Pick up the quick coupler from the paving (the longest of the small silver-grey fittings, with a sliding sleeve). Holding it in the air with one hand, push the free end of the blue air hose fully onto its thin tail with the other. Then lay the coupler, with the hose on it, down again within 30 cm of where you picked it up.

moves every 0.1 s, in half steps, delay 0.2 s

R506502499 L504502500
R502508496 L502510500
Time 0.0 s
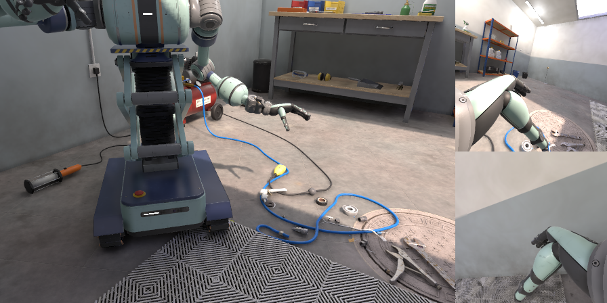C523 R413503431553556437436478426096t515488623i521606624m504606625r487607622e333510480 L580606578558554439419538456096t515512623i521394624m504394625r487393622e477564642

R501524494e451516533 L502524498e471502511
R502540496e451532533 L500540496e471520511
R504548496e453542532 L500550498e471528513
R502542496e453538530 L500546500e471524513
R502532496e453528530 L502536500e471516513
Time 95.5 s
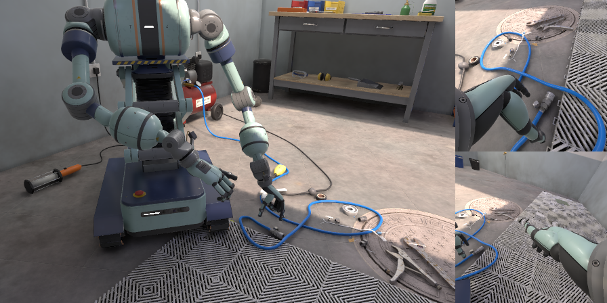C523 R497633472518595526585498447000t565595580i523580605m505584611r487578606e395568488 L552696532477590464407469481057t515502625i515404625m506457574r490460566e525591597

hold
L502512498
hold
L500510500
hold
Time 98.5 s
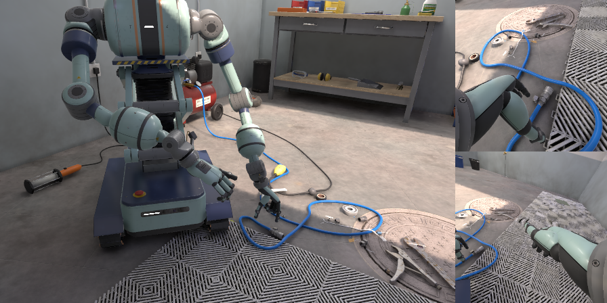C523 R497633472518595526585498447000t565595580i523580605m505584611r487578606e395568488 L548698531477591464407469481057t515502625i515404625m506457574r490460566e522592597

L500454502499504510500e543462570
L498432504497504512500e553448580
L494424505497504514500e555440577
L496422504497504514500e556436569
L498426504499506514500e554436559
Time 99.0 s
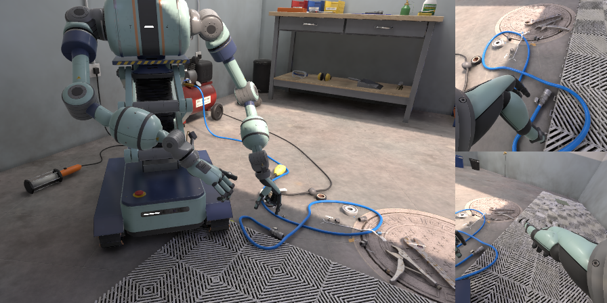C523 R497633472518595526585498447000t565595580i523580605m505584611r487578606e395568488 L547686532471588463409463483057t514502625i515404625m506457574r490460566e529587605

L498438504499504514500e545442548
L498454502499504510500e534450539
L500478500499502506500
hold
hold
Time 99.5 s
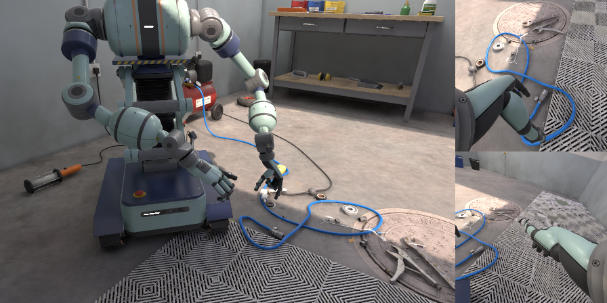C523 R497633472518595526585498447000t565595580i523580605m505584611r487578606e395568488 L546668533461584463412454487057t514502625i515404625m506457574r490460566e540575614

hold
hold
hold
hold
hold
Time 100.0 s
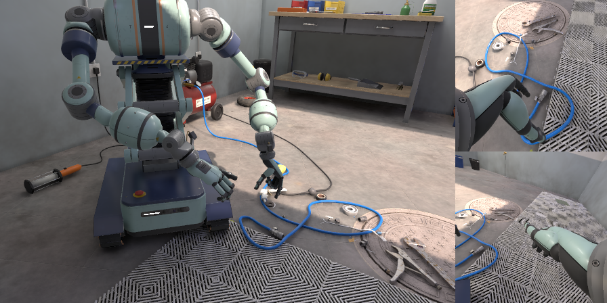C523 R497633472518595526585498447000t565595580i523580605m505584611r487578606e395568488 L546667533461584463413453487057t514502625i515404625m506457574r490460566e541574615

hold
hold
hold
hold
hold
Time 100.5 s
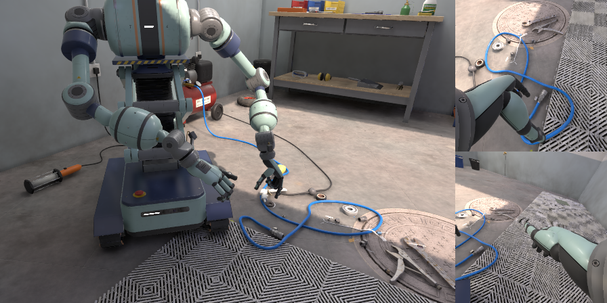C523 R497633472518595526585498447000t565595580i523580605m505584611r487578606e395568488 L546667533461584463413453487057t514502625i515404625m506457574r490460566e541574615

hold
hold
hold
hold
hold
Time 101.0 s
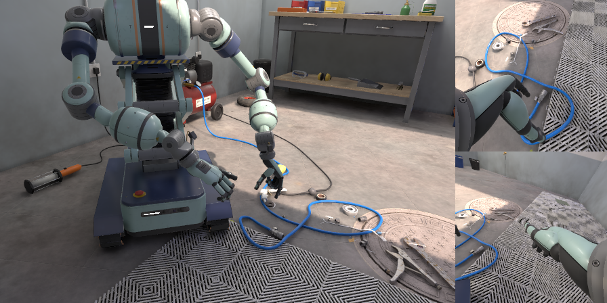C523 R497633472518595526585498447000t565595580i523580605m505584611r487578606e395568488 L546667533461584463413453487057t514502625i515404625m506457574r490460566e541574615

done
